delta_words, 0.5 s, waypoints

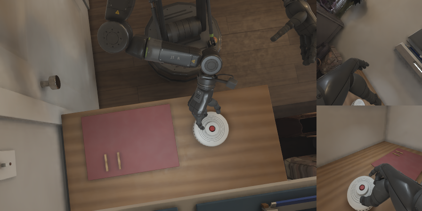R 189 898 68, 46 76 -46, -71 1 -70, 45, tips 15 6 124, 16 88 126, 6 44 73, -10 40 63, -22 39 58. L 375 665 246, -52 5 -85, -85 -4 52, 96, tips 15 12 123, 21 -106 124, 4 -106 125, -13 -107 122, -28 -104 102. Base. Camera 1826, 0 99 13, 100 0 0

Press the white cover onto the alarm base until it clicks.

R left 13 up 35 away 34 tipaway 0 open 1t500500500i501500500m500500500r500500503l500500501 L right 0 tipaway 0
